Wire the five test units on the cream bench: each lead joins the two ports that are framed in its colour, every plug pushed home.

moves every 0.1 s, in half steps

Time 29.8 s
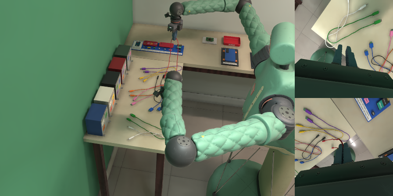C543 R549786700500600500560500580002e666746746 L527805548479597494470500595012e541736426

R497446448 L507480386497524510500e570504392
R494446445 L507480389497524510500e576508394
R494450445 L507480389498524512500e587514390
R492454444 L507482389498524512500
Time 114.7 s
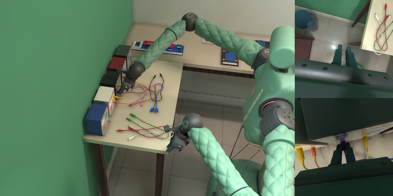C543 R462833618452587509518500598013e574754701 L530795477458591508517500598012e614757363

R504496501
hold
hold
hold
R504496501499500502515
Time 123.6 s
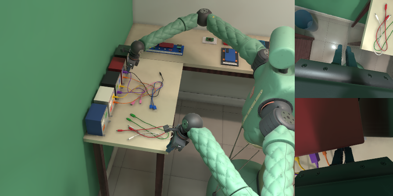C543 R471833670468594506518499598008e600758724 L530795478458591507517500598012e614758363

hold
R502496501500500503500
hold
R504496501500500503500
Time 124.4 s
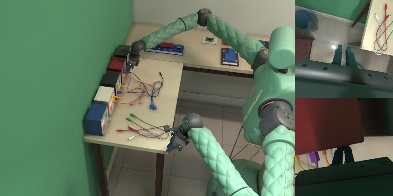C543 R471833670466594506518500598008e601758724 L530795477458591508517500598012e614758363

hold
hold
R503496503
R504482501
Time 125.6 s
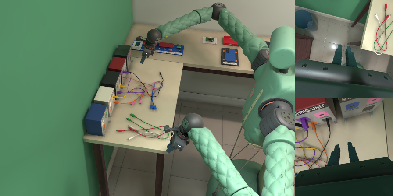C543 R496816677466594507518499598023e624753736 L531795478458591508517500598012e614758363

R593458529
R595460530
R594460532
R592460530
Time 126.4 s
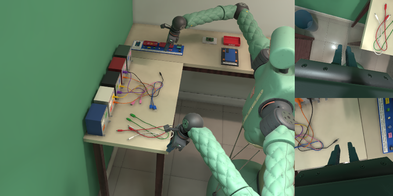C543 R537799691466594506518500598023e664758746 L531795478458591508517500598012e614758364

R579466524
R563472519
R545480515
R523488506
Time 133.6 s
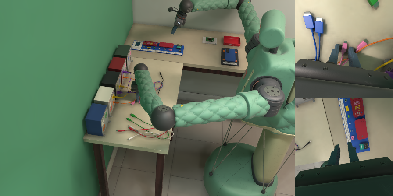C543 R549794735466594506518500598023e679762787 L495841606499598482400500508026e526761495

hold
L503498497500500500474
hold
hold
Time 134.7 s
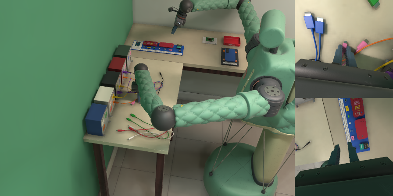C543 R549794735466594506518500598023e679762787 L497840606499598482400501508011e526761495

L563454503502504501500
L565450516500510500500
L545442533497528500500
L521434549497546500500
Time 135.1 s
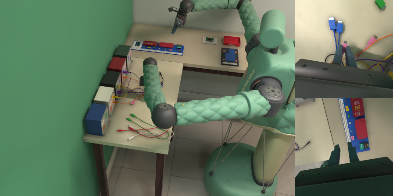C543 R549794735466594506518500598023e679762787 L508832608497598482401500513011e527755495

L505436562497556500500e489464563
L495442569497560500500e488466571
L488456576499560502500e487478578
L483466582499560502500
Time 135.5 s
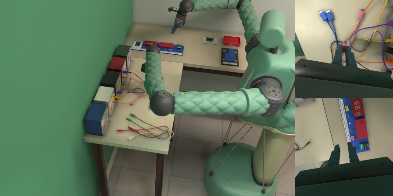C543 R549794735466594506518500598023e679762787 L507819624489598483417500556011e524747508

L482476584499560502500
L479478587499562504500
L478482589499562504500
L478484589500562503500
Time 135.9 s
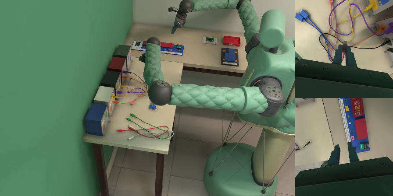C543 R549794735466594506518500598023e679762787 L503815642481597488449501586011e523746523

L478492589500562503500
L478500589502562504500
L477506590502562504500
L476508587502558504500
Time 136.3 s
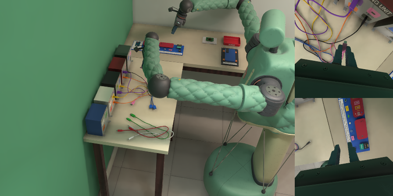C543 R549794735466594506518500598023e679762787 L498815661476597498492500600011e522748537

L478510586500546503500
L478510586500532503500
L479512584502518501500
L480512585
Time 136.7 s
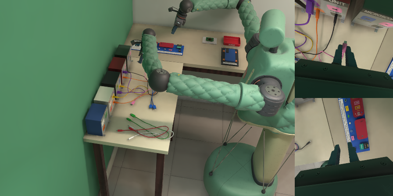C543 R549794735466594506518500598023e679762787 L493818680475597504517500598011e523751552

L480510583
L477508583
L477508580
L475508576
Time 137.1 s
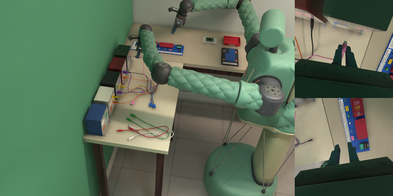C543 R549794735466594506518500598023e679762787 L488820696476597504518500598011e527755571

L472506558
L472502534
L481498513
hold
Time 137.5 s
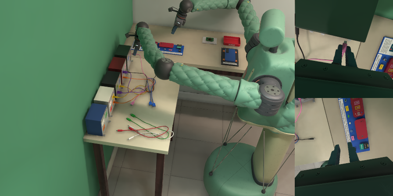C543 R549794735466594506518500598023e678762787 L482822707475597504518500598011e531757582

hold
hold
L501496498
hold
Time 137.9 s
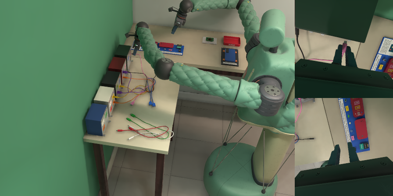C543 R549794735466594506518500598023e679762787 L482822707475597505518500598011e531757582

L498496499
L496496499499500502500
L493496499
L490496499
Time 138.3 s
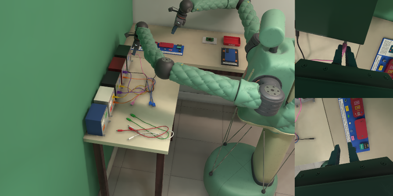C543 R549794735466594506518500598023e679762787 L481822707475597504518501598011e531757583

L490496499502500501500
L488496498
L484496500
L480498502
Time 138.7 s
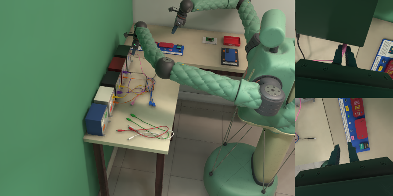C543 R549794735466594506518500598023e678762787 L480822707476597504518501598011e531758584

L480498502
L482498503
L477498502
L501498498502500501500
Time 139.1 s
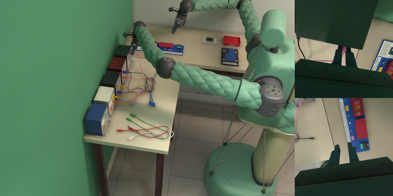C543 R549794735466594506518500598023e678762787 L479822707476597503518501598011e532759586

L501498498502500504500
hold
hold
hold
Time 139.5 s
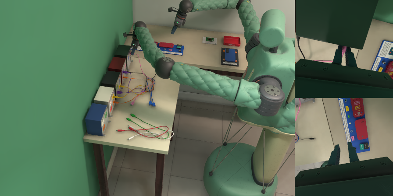C543 R548794735466594506518500598023e678762787 L479822707475597503518501598011e532758584

hold
L502496501503500503500
L503496500
hold
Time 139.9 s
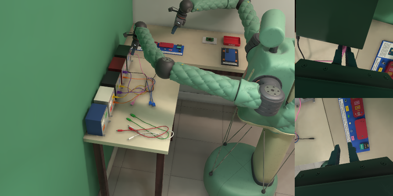C543 R549794735466594506518500598023e678762787 L479822707474597504517501598011e531758584

L504496498
hold
hold
L506496500501500498515
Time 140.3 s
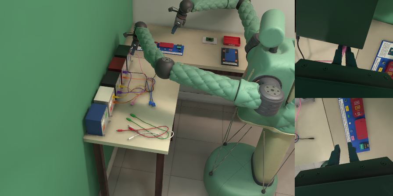C543 R549794735466594506518500598023e679762787 L479822707474596504517501598011e531758584

hold
hold
hold
L501488496
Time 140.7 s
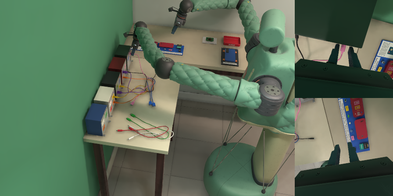C543 R549794735466594506518500598023e679762787 L479822708475597504517500598026e531758584

L504472495
L513460482502496501500
L524456455502488501500
L534462429500480500500
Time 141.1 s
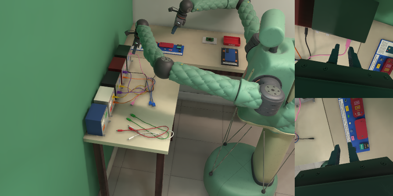C543 R549794735466594506518500598023e678762787 L481816704474596504514500599026e530753578

L540472408500472500500
L543480403500470500474
L544482398501468498500
L541486398500470497500
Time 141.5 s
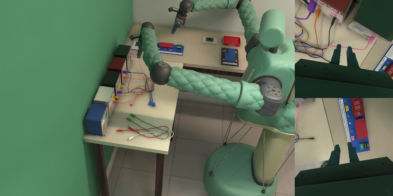C543 R549794735466594506518500598023e679762787 L491811682473596499491499600007e525748559

L532488396498470499500
L519490393498468499500
L503494390498468499500
L489498389498468499500
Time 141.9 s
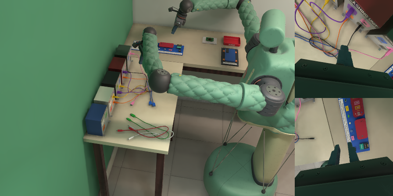C543 R549794735466594506518500598023e679762787 L494809663474596493472499596000e523745541

L479500391498470499500
L476502391501470498500
L475502393501468498500
L474506392500468500500
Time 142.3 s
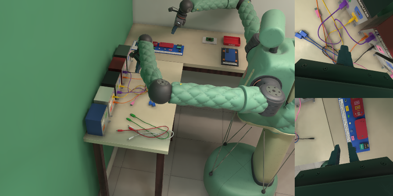C543 R549794735466594506518500598023e679762787 L488811638478597488449499586000e523745522

L474508394498470499500
L473510399498470499500
L473512399500470500500
L475520406500472500500e509514442
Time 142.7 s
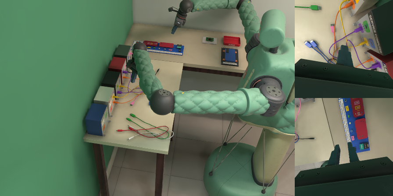C543 R549794735466594506518500598023e679762787 L482814617481597483432499573000e525747506

L477530410500472500500e507518454
L483538433500478500500
L491540464500486500500
L497532487499492502500
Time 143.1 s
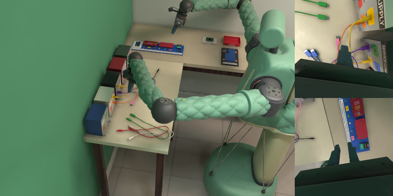C543 R549794735466594506518500598023e679762787 L479821606484597481422499563000e527750497

hold
L501500498500500500500
hold
hold
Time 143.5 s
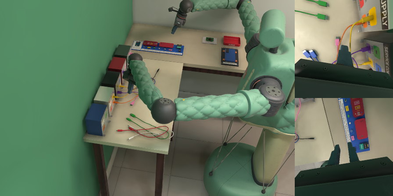C543 R549794735466594506518500598023e679762787 L479823606484597480422500562000e526751497

L501512498
L500528500
L498536499498500499500
L498536499498498499525
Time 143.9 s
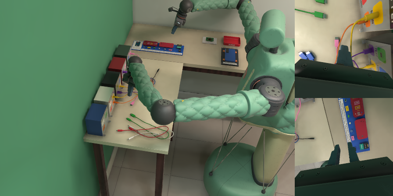C543 R549794735466594506518500598023e679762787 L478828606484597480422500562000e526754498

L501534498500494500500
L504534498502490501500
L512530492502484501500
L520524485500478500500
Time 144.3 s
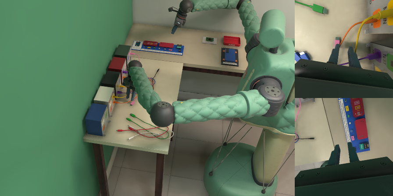C543 R549794735466594506518500598023e679762787 L480836605486597478416500554025e525758498

L525514482500478500500
L524504484500482500500
L516500487500490500500
L508498494500496500500
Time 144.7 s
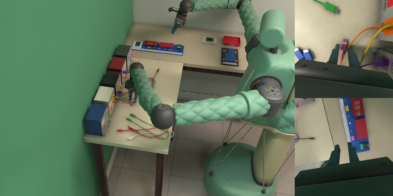C543 R549794735466594506518500598023e679762787 L483838603488597477411500545025e526759496

hold
hold
L501482498503500500500
L498470499504500498475
L490470502507500495500
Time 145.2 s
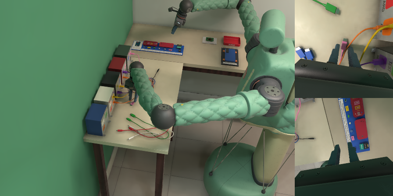C543 R549794735466594506518500598023e679762787 L483836603489597478411500545025e526759495

L481484507508500496500
L474498509508500496500
L475508508508500496500
L486506504e496510515
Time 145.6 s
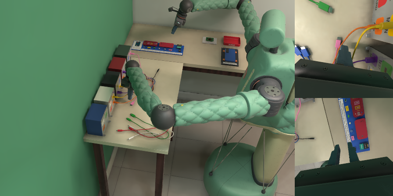C543 R549794735466594506518500598023e679762787 L479834604492598483411500545000e526760496

L494500500503500500500
hold
hold
L503498497
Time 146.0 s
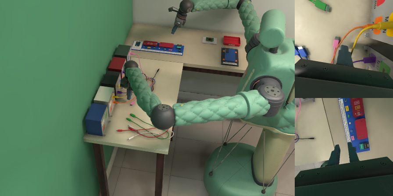C543 R549794735466594506518500598023e679762787 L477835605492599485411500545000e526760496

hold
L503498497
L503498497
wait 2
L504510495505500497500
L504520493509500495500
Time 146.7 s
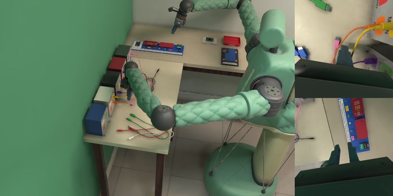C543 R549794735466594506518500598023e679762787 L478836605493599486411500545000e526761495

L506520490512500495500
L508510491511500496500
L515504489
L520500488501500498524
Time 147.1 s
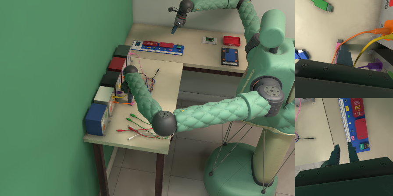C543 R549794735466594506518500598023e679762787 L480839603496600492411500545000e528764490

L523498491
L521498491
L515498494499500502500
L508498499
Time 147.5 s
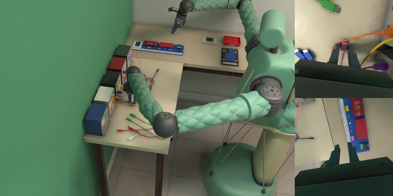C543 R549794735466594506518500598023e679762787 L483839602496600492411500545024e528764488

L506498502497500500500
hold
hold
hold
L503496500502498501500
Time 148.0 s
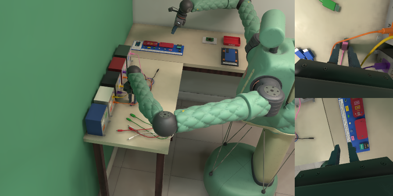C543 R549794735466594506518500598023e679762787 L483839602496599490411500545024e528764489

L502496504500494503500
L502496504499492502476
hold
hold
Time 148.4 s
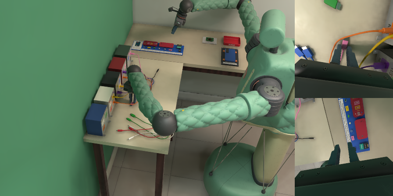C543 R549794735466594506518500598023e679762787 L483839603495599490409500541005e528764490

L501498498
hold
hold
hold
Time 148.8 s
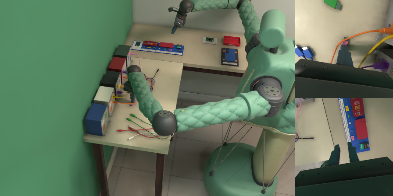C543 R549794735466594506518500598023e679762787 L483839603495599490409500541000e528764490

hold
hold
L503496500
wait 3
L501496498500500500524
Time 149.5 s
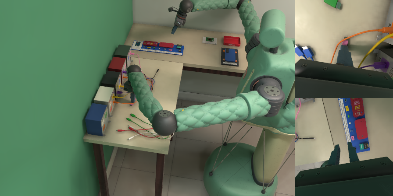C543 R549794735466594506518500598023e679762787 L483839603495599490409500541000e528764490

hold
hold
hold
L503500497497500503500
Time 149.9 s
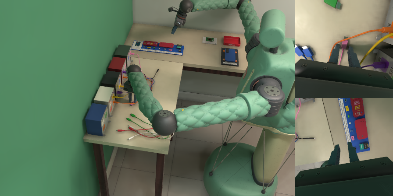C543 R549794735466594506518500598023e679762787 L483839603495599490409500541024e527764490

L503502497492500504500
L503504497486500507500
L500504497484502507500
L501504496486502507500
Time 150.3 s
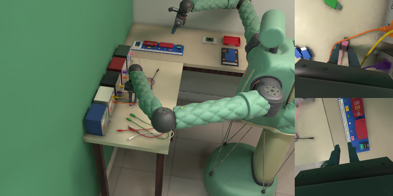C543 R549794735466594506518500598023e679762787 L483840603492598483409500542024e526762494

L503502497491500505500
L503500497495500503500
L503498497497500500500
hold
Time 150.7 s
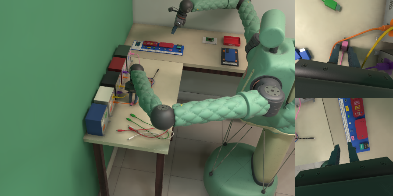C543 R549794735466594506518500598023e679762787 L483841603489597477409500542024e526761497

L501498498
L501498498500500500476
hold
hold
hold
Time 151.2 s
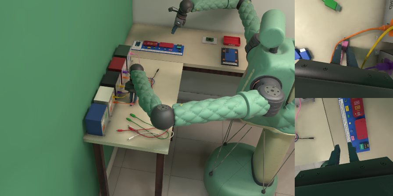C543 R549794735466594506518500598023e679762787 L483841603489597476409500542014e526761497

hold
hold
hold
hold
L511474499
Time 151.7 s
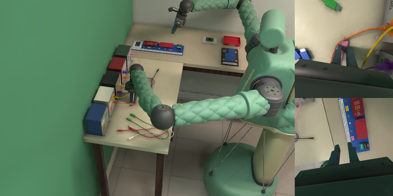C543 R549794735466594506518500598023e679762787 L483841603489597476409500542014e526761497

L526452501
L554452504500510500500e503472497
L579468506500524500500
L588474514500540500500
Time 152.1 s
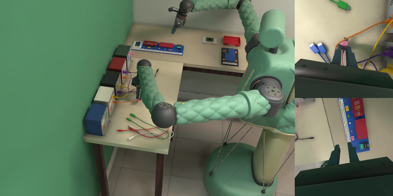C543 R549794735466594506518500598023e679762787 L493833604486596477413499550014e527755494

L586472525500552497500
L562458544500558497500
L533446564501560498500
L507448579501562498500
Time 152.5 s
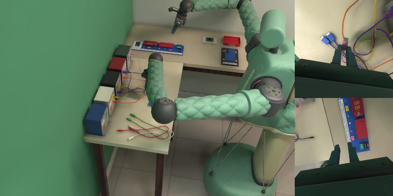C543 R549794735466594506518500598023e679762787 L506825613479597484440500580014e526751497

L490456586500564500500
L479468590500564500500
L473476592502564501500e487496568
L467486592503564500500
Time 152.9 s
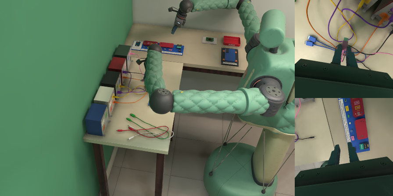C543 R549794735466594506518500598023e679762787 L501818634475597496488500599014e524748509

L464490590502560501500
L459498586502546501500
L452504582502530501500
L447510578502514501500
